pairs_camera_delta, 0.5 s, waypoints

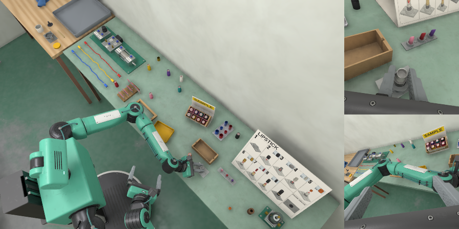R -111 256 1092, 8 -62 78, 91 37 19, 110. L 167 306 1448, 85 17 50, 9 89 -46, 23. Base. Camera 1490, -7 -45 -89

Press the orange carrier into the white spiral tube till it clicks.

R: position x=-2 y=-4 z=+0 rotation rx=+0.9 ry=-1.1 rz=-1.7 | L: position x=-1 y=+0 z=+1 rotation rx=+0.4 ry=-0.2 rz=+0.0 grip=+11 | base forward=+0 left=+1 turn_left=+0.0
